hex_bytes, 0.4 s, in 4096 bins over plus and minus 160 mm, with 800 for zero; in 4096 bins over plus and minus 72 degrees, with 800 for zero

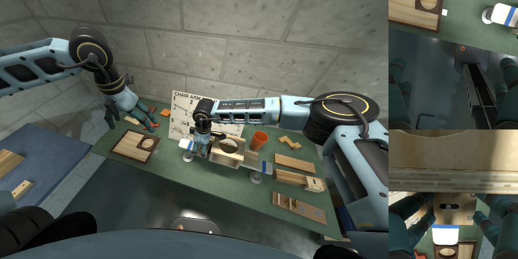R 34 519 307, 0 100 -1, -28 -1 -96, 50, tips 19 -30 131, 19 36 131, -19 34 131, -19 -32 131. L -201 324 282, 0 100 0, 99 0 -11, 112, tips 19 66 131, 19 -66 131, -19 -66 131, -19 66 131. Base. Camera 697, 0 79 62, 100 0 0

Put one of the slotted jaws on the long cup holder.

8047B481D800800800B04800800800800800800800800800800800800800800800800800800000800800800800800800800800800800800800800800800
